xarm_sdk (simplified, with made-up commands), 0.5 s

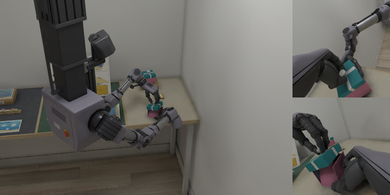R 656 36 823, -19 84 -50, 94 30 14, 43, tips 16 6 124, 22 42 64, 5 86 125, -11 38 58, -27 37 54. L 646 69 908, 9 -25 -96, -28 92 -26, 14, tips 15 -30 124, 22 -61 125, 5 -58 125, -12 -43 55, -28 -40 51. Base. Camera -729 -1246 2187, 59 59 -55, 71 -70 0
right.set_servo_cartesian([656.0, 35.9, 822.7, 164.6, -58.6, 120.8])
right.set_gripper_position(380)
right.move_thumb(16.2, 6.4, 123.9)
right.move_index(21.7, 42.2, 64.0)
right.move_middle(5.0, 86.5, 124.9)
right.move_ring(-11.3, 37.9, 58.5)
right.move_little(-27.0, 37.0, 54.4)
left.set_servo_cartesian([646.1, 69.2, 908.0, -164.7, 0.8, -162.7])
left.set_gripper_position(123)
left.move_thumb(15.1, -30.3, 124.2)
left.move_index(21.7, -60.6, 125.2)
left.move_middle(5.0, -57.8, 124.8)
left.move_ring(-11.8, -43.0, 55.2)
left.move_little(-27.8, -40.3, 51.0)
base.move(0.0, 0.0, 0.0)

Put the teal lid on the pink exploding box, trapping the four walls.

right.set_servo_cartesian([655.5, 36.3, 822.1, 164.6, -58.7, 120.8])
right.set_gripper_position(387)
right.move_thumb(14.6, 7.4, 123.9)
right.move_index(21.7, 41.2, 63.0)
right.move_middle(5.0, 90.6, 125.6)
right.move_ring(-10.8, 37.5, 58.9)
right.move_little(-26.9, 34.5, 54.0)
left.set_servo_cartesian([650.8, 55.4, 901.9, -175.7, 0.6, -162.8])
left.set_gripper_position(0)
left.move_thumb(16.5, -45.7, 119.6)
left.move_index(20.7, -52.6, 123.2)
left.move_middle(5.0, -51.6, 122.0)
left.move_ring(-11.7, -43.1, 55.1)
left.move_little(-27.5, -39.9, 51.0)
